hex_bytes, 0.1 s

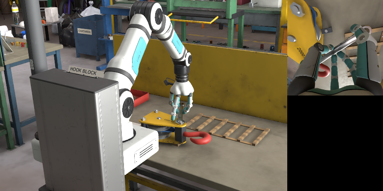R 150 721 1684, 0 100 0, 98 0 -18, 15, tips 0 -21 148, 73 -29 149, 10 9 146, -10 9 145, -98 -32 140. Base. Camera 833, -1 35 94, 100 4 0

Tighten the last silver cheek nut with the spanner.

81A7F97FF800800800FF0800800800800800800800800800800800800800800800800800800
